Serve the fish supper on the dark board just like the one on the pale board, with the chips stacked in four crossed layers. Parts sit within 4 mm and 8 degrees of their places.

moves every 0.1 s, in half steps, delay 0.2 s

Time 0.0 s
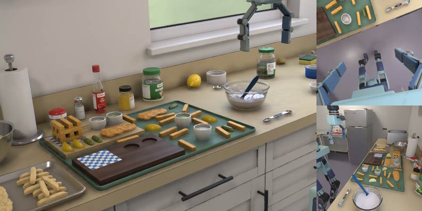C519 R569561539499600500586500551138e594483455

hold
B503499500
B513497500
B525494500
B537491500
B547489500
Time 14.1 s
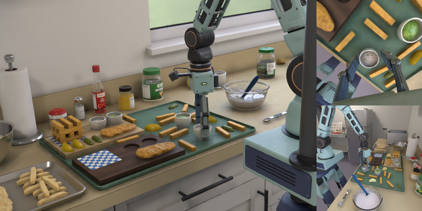C519 R527626564500600500491500600070e561487521

hold
hold
R499498498
R495484497
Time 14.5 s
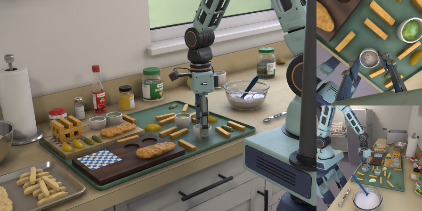C519 R527626564500600500491500600056e561487521

R483470495
R457466488
R430468479
R411478471
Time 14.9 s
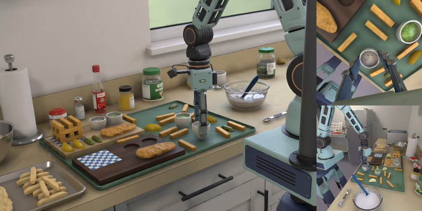C519 R525623563500600500491500600056e562486519

R403490468
R397498467
R395500468
R397500467
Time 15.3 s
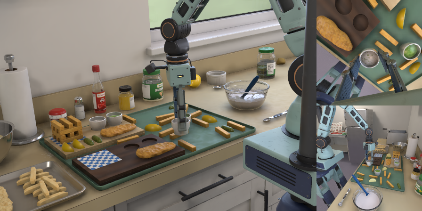C519 R510618558500600500491500600056e556488517

R401500469
R412500473
R429504478e457524491
R452508485
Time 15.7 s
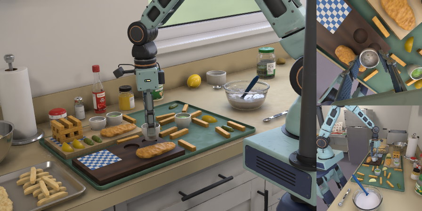C519 R484618550501600500491500600056e544494517

R470510491
R486506498
hold
R500500500
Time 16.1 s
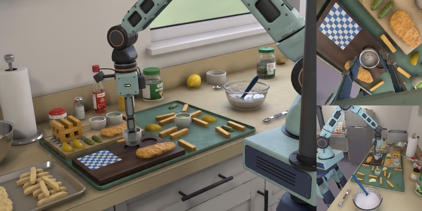C519 R473619546500600500491500600056e537498516

hold
hold
hold
hold
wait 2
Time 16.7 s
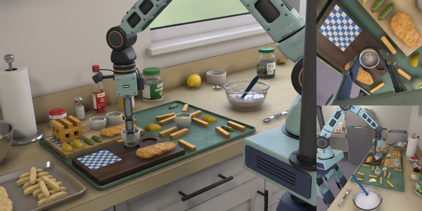C519 R472620546500600500491500600056e536499516

R501508502
R503516500
R502518499
R500514500
R500508500
R500506500500500500508
